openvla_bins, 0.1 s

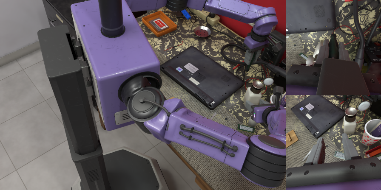R 410 34 1150, -8 -27 96, 99 -9 6, 42. L 452 -149 1322, 1 63 77, 90 -34 27, 23. Base. Camera 1096, -1 -63 -78

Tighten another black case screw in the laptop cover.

128 128 128 128 128 128 113 128 128 128 128 157 164 0 128 128 128
